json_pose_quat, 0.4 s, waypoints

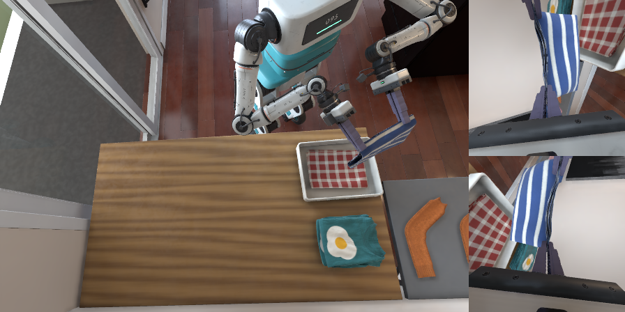R 524 -98 1049, 93 11 -34, 34 0 94, 4. L 526 90 1049, 93 -13 -34, -35 0 -94, 5. Base. Camera 583 -569 1899, -29 10 -95, 51 86 -7
{"right": {"position": [0.524, -0.098, 1.049], "rotation": [0.372, 0.557, 0.600, 0.438], "gripper": 0.004}, "left": {"position": [0.526, 0.090, 1.049], "rotation": [0.366, -0.550, 0.607, -0.442], "gripper": 0.005}, "base": [0.000, 0.000, 0.000]}

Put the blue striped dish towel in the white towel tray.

{"right": {"position": [0.523, -0.097, 1.050], "rotation": [0.373, 0.557, 0.599, 0.437], "gripper": 0.005}, "left": {"position": [0.525, 0.090, 1.049]}, "base": [0.013, -0.001, -0.156]}
